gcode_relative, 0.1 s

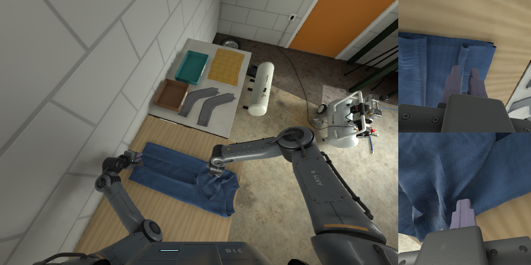R 304 -91 44, -2 -3 -100, 68 73 -3, 0. L 385 368 93, 38 -12 -92, 87 -29 40, 16. Base. Head 0 69. Camera 216 0 925, 36 0 -93, 0 -100 0

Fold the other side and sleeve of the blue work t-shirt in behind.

T1 G91 G1 X-0.8 Y-0.6 Z-8.3
